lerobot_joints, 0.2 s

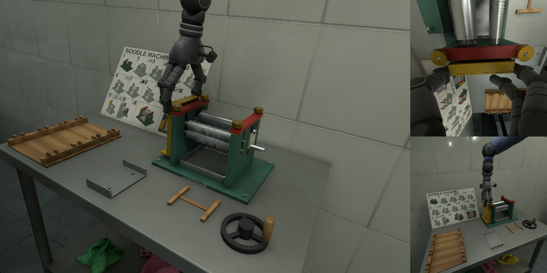R joints 92 53 -117 95 -60 1 -13, 765 -413 978, 4 9 -100, -81 58 2, 94, tips 0 -63 176, 15 72 177, -15 35 177. Torso joints 921. Camera 60 -482 1193, 91 -1 -42, 3 -100 8
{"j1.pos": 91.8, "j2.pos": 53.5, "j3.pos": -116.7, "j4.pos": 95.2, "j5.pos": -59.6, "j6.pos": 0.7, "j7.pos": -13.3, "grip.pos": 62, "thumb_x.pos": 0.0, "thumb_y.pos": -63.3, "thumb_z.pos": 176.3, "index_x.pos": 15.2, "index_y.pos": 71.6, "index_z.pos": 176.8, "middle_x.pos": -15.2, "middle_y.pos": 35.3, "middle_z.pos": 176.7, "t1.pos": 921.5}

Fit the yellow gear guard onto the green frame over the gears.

{"j1.pos": 91.4, "j2.pos": 53.4, "j3.pos": -116.7, "j4.pos": 95.0, "j5.pos": -59.2, "j6.pos": 0.5, "j7.pos": -13.5, "grip.pos": 52, "thumb_x.pos": 0.0, "thumb_y.pos": -40.7, "thumb_z.pos": 175.4, "index_x.pos": 15.2, "index_y.pos": 32.3, "index_z.pos": 175.8, "middle_x.pos": -15.2, "middle_y.pos": 35.2, "middle_z.pos": 176.3, "t1.pos": 921.5}
